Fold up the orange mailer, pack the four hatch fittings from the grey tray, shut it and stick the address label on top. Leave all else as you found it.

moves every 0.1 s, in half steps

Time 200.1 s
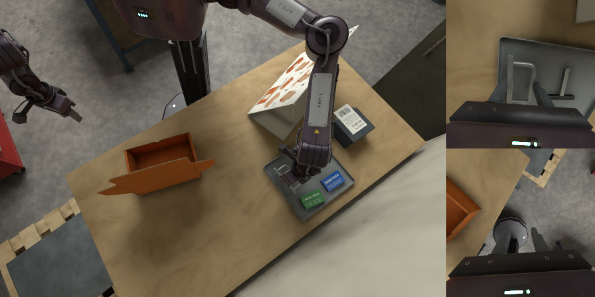C571 R371681340500600500405500532045e330595400 L564719294499600500580501560055e565615362

L473408507500492500500
L449422514500488500500
L428448523500482500500
L413474529502478500500
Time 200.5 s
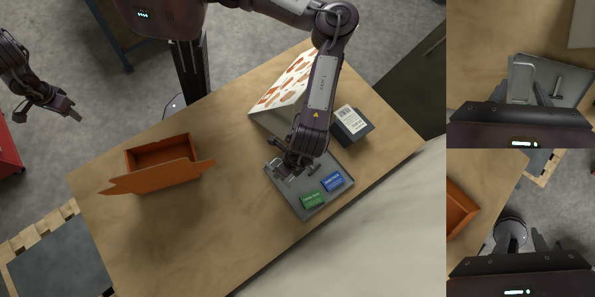C571 R371681340500600500405500532045e330595400 L552702298500600499572501569055e569610366

L403488532502476500500e493494491
L400496537500474500500e491492489
L400496537500472500500
L400496537500474502500
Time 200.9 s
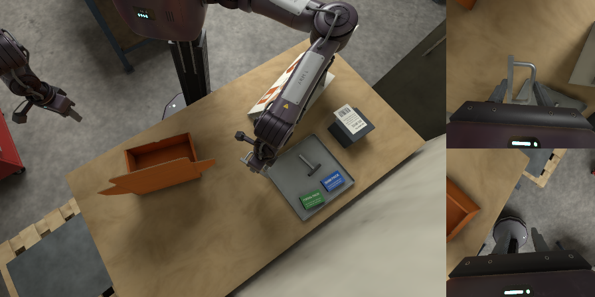C571 R371681340500600500405500532045e330595400 L530702305500600500557500582055e567609365

L402496536500474502500
L402496538500474500500
L400496537500474500500e465490462
L400496537500472500500e452480456
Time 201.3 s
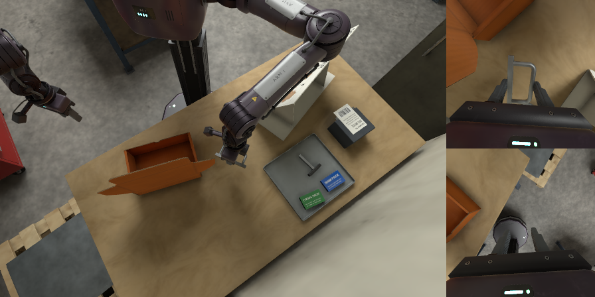C571 R371681340500600500405500532045e330595399 L507701312500600499539500592055e562608359

L402496536500472500500
L402496536500474502500
L402496534500474502500e436486456
L403498528500474500500e424482453
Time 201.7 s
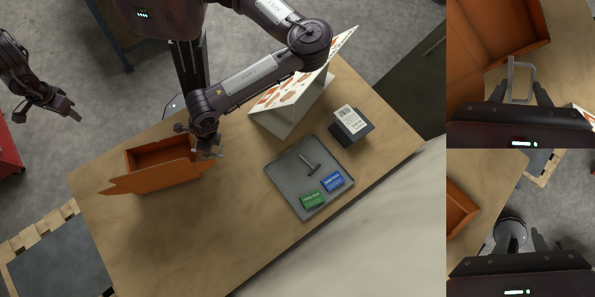C571 R371681340500600500405500532045e330595400 L485701319500600499520501598055e550606349

L402496518500474500500e420498456
L401498500500472502500e408498459
L405498480500472502500e399490464
L405500467500474500500e398500470
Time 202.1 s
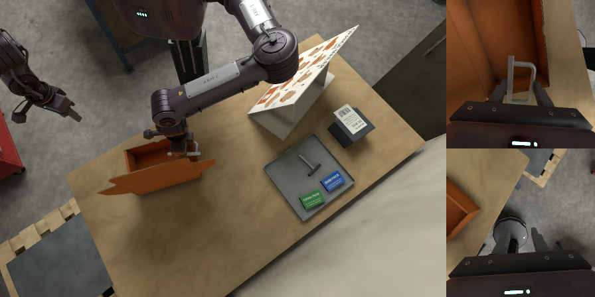C571 R371681340500600500405500532045e330595399 L466701318500600500501500600055e530604340

L405500464498474500500e401508478
L407500463498474500500
L409500465498474502500e399508495
L420512470498478502500
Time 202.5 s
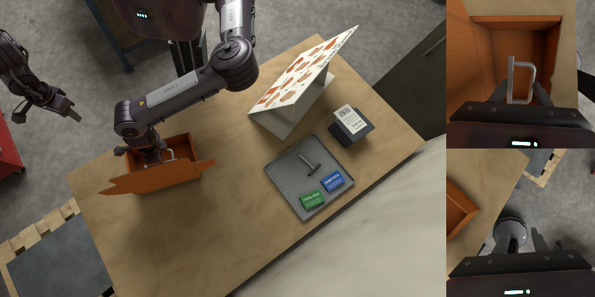C571 R371682340500600500405500532045e330595400 L442703308500600500478500598055e508606336

L436526472498482500500
L463550480500488500500
L489570489
L503574494
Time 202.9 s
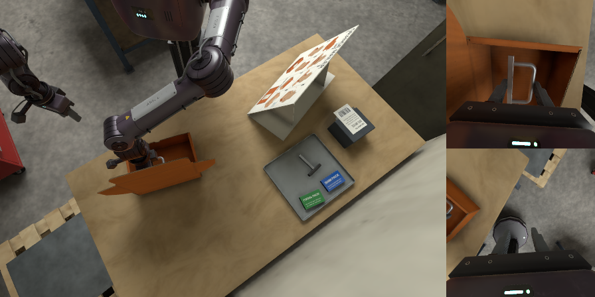C571 R371681340500600500405500532045e330595400 L434716304501600500471500596055e494614337

L506562497
L506544501
L502526504498500500511
L502510504
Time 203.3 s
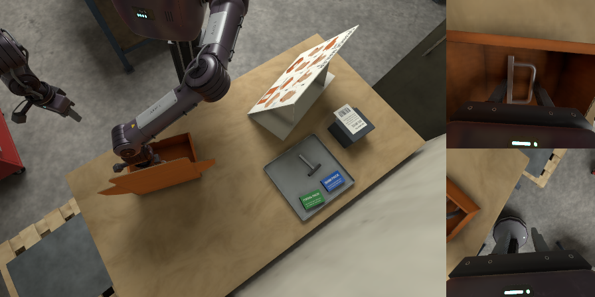C571 R371681340500600500405500532045e330595400 L434725304501600499471501596055e492621338

L502502504
hold
hold
hold
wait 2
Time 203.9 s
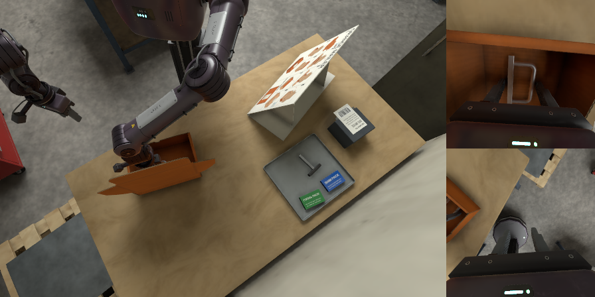C571 R371681340500600500405500532045e330595400 L434725304500600499471501596066e492621338

hold
hold
L506498501
hold
hold
